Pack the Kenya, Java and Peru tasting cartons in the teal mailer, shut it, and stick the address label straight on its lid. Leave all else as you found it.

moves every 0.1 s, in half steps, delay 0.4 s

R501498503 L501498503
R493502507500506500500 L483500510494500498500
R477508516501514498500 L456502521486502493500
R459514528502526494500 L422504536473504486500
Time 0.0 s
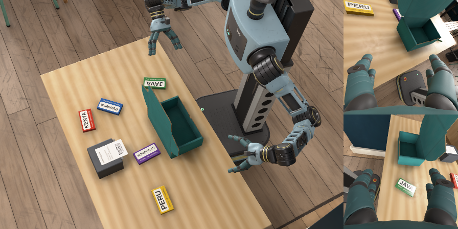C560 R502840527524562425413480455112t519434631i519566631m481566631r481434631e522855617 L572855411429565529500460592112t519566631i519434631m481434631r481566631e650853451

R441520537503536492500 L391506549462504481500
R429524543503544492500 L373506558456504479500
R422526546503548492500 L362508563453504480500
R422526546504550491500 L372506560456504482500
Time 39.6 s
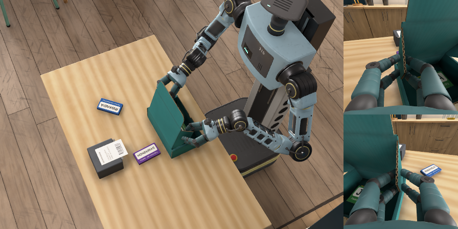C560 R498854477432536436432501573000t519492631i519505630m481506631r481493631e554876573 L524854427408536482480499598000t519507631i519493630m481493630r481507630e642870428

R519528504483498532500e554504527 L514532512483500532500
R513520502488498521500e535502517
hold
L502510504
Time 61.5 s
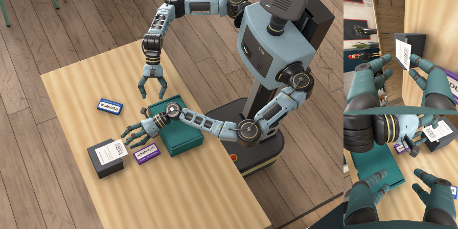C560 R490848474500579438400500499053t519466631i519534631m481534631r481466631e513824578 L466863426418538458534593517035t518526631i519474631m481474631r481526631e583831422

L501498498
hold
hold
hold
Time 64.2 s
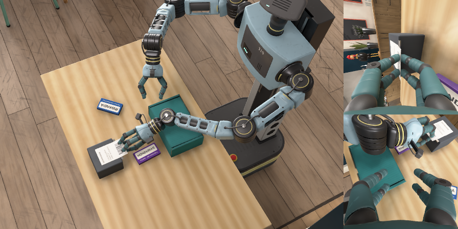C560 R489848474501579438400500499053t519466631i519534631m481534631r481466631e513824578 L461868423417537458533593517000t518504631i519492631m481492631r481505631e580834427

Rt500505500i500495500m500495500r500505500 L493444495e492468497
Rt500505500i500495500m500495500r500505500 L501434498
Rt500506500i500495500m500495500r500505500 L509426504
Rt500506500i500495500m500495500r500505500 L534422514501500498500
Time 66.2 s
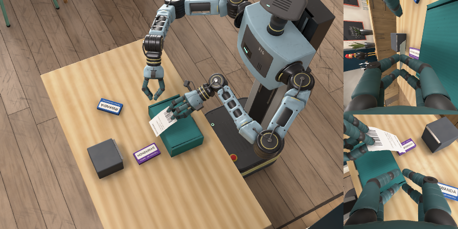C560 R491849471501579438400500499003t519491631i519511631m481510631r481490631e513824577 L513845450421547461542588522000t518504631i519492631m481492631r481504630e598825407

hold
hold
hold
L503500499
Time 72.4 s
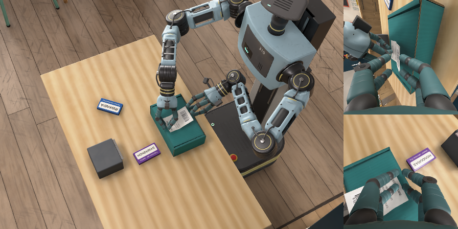C560 R505863446501579438400501500004t519490631i519510631m481510631r481488631e515829555 L533861463424553462547585523016t518504631i519472632m481473631r481504631e597834411

Rr500504500 Li500496500
Rr500505499 L500500500m500497500
hold
R500510500t500494500i500506500m500509501r500499499 L501498498501500498500
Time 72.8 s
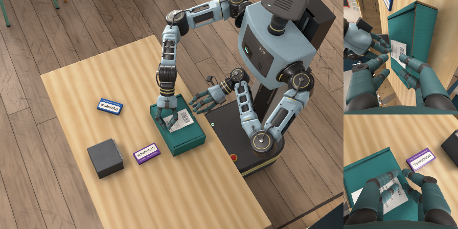C560 R505863446500579438400501500004t519490631i519510631m481510631r481488632e515829555 L537859465424553462547585523021t518504631i519467632m481467631r481504631e596835412

R506496502499502502500t500487500i500513500m500519500r500489499 L501492488503500492500
R514482505499508502500t500488500m500521500r500487499 L500484471509500484500
R520478509499522502500m500521501r500486500 L503476453513500475500e541468465
R524480511496536502500m500510500r500494500 L507466437515500467500e556456454
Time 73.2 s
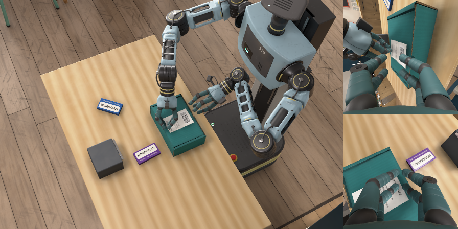C560 R505863446500579438400501500004t519490631i519510631m481510631r481489632e515829555 L537859465424553462547585523024t518504631i519464632m481464631r481504631e596835412

R523490513496546502500m500498500r500499500 L511462420518498464500
R518496512495550504500m500493500 L512460404518498464500
R516500511496552502500m500493500 L514460391519498465500
R518502510496554502500 L520462383519500465500
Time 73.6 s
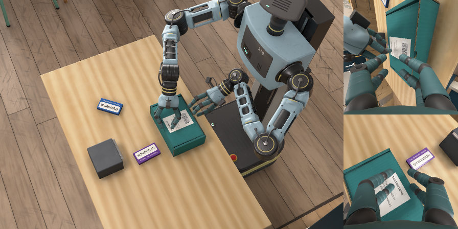C560 R506861447496579438400500506029t519477631i519522631m481530631r481476631e514828556 L537857460429561465555579527024t518504631i519464632m481464631r481504631e599833409

R518502510494554501500 L525464382517500468500
R519500511494554501500e507504476 L526466387515500471500
R516500511496554502500e509502470 L525470403512500479500
R516502511496554502500e510502464 L522476423509500484500
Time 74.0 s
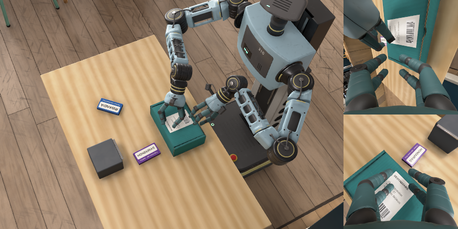C560 R508861448481577440404499529030t519477631i519523631m481525631r481476631e514828557 L538853448441575470567566533024t518504631i519464632m481464631r481504631e611826401

R513502509496546502500 L514484451
R512502508496538502500
R508512506 L505496493
R505522506499514502500e511524488 L503498499
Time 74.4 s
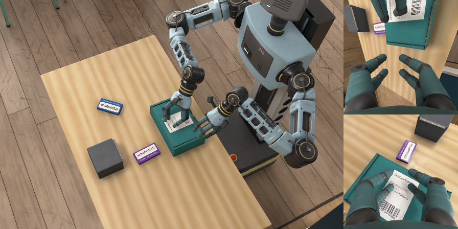C560 R511861450462576447418500558030t519477631i519523631m481523631r481477631e515829554 L543847429455586478577550539024t518504631i519464632m481464631r481504631e625820397

R502522504e511530495
R501516503e510530500
hold
R501510503 L499500502
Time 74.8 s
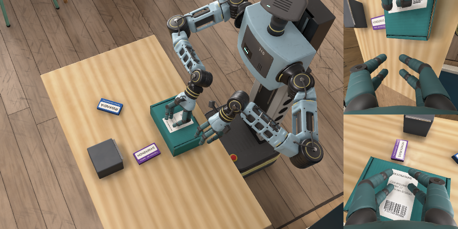C560 R512862451452574454431500572030t519477631i519523631m481523631r481477631e517830550 L544846424458588479579547539024t518504631i519464632m481464631r481504631e629819396

R501500503
R504490505 L499500502501500498500
R526490515
R546492524e508526506
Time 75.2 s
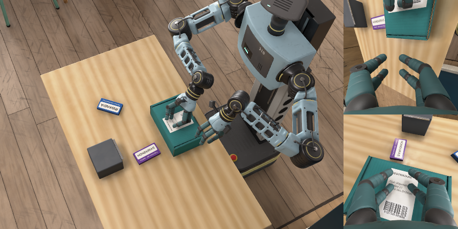C560 R512863451450574455432499574030t519477631i519523631m481523631r481477631e518834549 L544846424457588479579548539024t518504631i519464632m481464631r481504631e630818396

R546504524e511534505
R531514519
R513516509
R504514505
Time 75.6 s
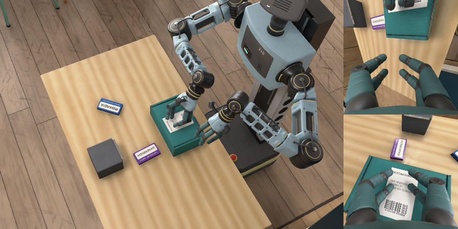C560 R514863452451574455432500574030t519477631i519523631m481523631r481477631e518834549 L544846424458588479579547540024t518504631i519464632m481464631r481504631e629819396

hold
R502508504
R501500503
R507490505
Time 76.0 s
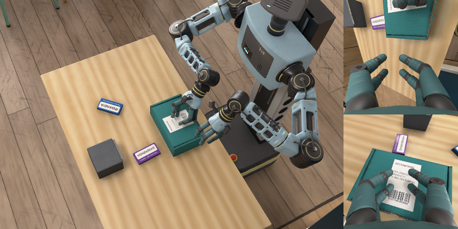C560 R518863454450574454432500574030t519477631i519523631m481523631r481477631e520838550 L544846424458588479579547540024t518504631i519464632m481464631r481504631e629819396

R526488515
R546490524
R546502524e499502504
R532516517e497496505
R513518509
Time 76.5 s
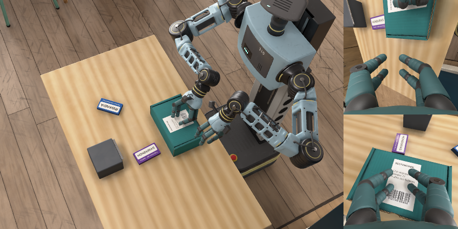C560 R519863454450574455432499574030t519477631i519523631m481523631r481477631e520838549 L544846424458588479579547540024t518504631i519464632m481464631r481504631e629819396

hold
hold
R501504503
R500482507
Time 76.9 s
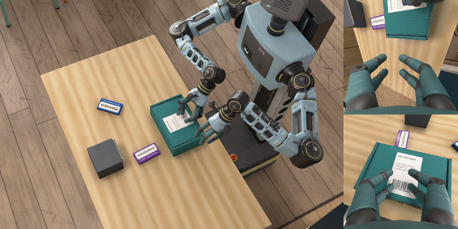C560 R525863457451574454432500574030t519477631i519523631m481523631r481477631e520839550 L544846424458588479579547540024t518504631i519464632m481464631r481504631e629819396

R495456514501500496500
R481432542505500493500
R465424576510500490500e474464552
R450424604512500486500
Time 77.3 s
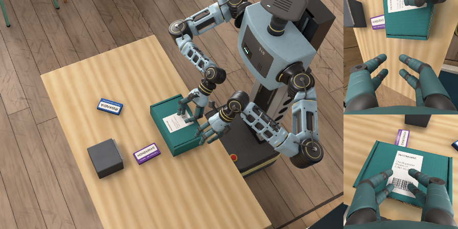C560 R525864458450574455432499573030t519477631i519523631m481523631r481477631e519838550 L544846424458588479579547540024t518504631i519464632m481464631r481504631e629819396

R443428619513500485500
R440430623515500486500
R442434620515500486500
R449442606513500487500
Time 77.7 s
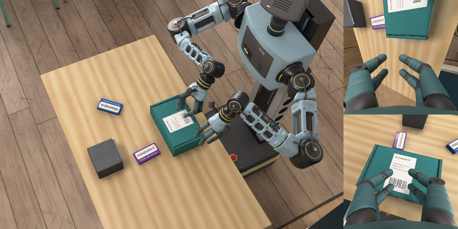C560 R523856462453576456432500573030t519477631i519523631m481523631r481477631e517835553 L544846424458588479579547540024t518504631i519464632m481464631r481504631e629819396

R460452587512500489500e495472564
R473468557
R486482531
hold
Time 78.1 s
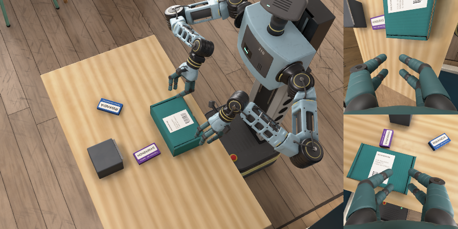C560 R514846480459583461432500573030t519477631i519523631m481523631r481477631e514831568 L544846424458588479579547540024t518504631i519464632m481464631r481504631e630818396

hold
hold
hold
hold
